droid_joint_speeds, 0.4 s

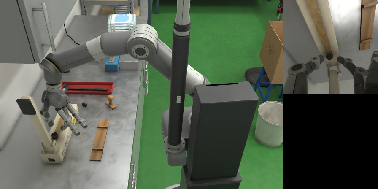R joints -88 37 -13 80 3 73 162, 122 649 1036, -20 10 -98, -44 -90 -1, 38, tips 0 -32 175, 30 122 159, 0 29 178, -30 122 159. Torso joints 776. Base. Camera -863 333 1980, 77 -5 -63, -8 -100 -2

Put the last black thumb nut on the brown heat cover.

[0.00, -0.09, -0.21, 0.07, -0.41, 0.16, -0.03, 0.74, 0.000, 0.000, 0.000, 0.000, -0.002, 0.003, 0.000, 0.000, 0.000, 0.000, 0.005, -0.002, 0.000, 0.000, 0.000, 0.000]
